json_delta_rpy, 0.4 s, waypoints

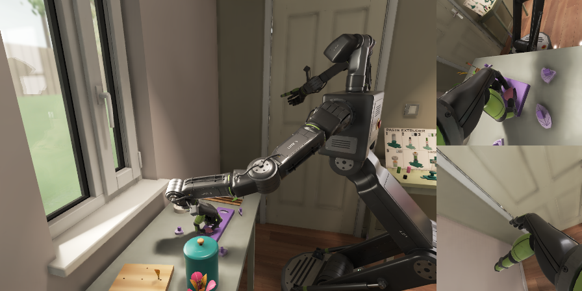R 435 -287 465, 93 14 -35, 5 -97 -25, 96, tips 15 -12 123, 21 106 124, 4 106 125, -13 107 122, -28 104 102. L 349 525 27, 4 -3 -100, 36 93 -1, 13, tips 17 -26 107, 17 -66 108, 6 -43 70, -10 -41 62, -22 -40 56. Base. Camera -188 1086 577, 62 -73 -27, -77 -64 -2

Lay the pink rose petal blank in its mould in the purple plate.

{"right": {"position": {"x": 0.2, "y": 0.1, "z": -0.1}, "rotation": {"roll": 0.1, "pitch": 0.0, "yaw": 0.0}}, "left": {"position": {"x": 1.8, "y": -1.1, "z": -12.9}, "rotation": {"roll": 0.5, "pitch": 0.0, "yaw": 0.0}, "grip": 0.12, "thumb": {"thumb_x": 0.0, "thumb_y": -1.1, "thumb_z": -0.6}, "index": {"index_x": 0.3, "index_y": 2.3, "index_z": -0.8}, "middle": {"middle_x": 0.0, "middle_y": 0.0, "middle_z": -0.1}, "ring": {"ring_x": -0.1, "ring_y": -0.1, "ring_z": -0.1}, "little": {"little_x": 0.2, "little_y": 0.0, "little_z": -0.1}}}
